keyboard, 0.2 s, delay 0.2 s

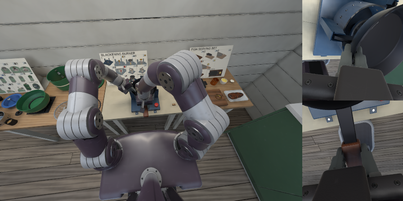R -40 624 319, 0 100 -1, 99 0 10, 33. L -139 641 473, 46 88 14, 84 -48 25, 9. Base. Camera 809, 0 86 52, 100 0 0

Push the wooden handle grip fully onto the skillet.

R> a1 w5 x33 L> x9
